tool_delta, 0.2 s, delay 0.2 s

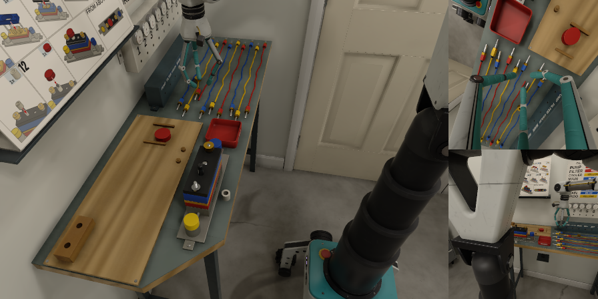R -88 555 833, 1 100 -1, -96 1 28, 36, tips 0 -24 199, 21 12 199, -21 13 199. Base. Camera 663, -2 72 69, 100 3 0

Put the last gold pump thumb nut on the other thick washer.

R398548539500499458501t500499500i501499500m501500500
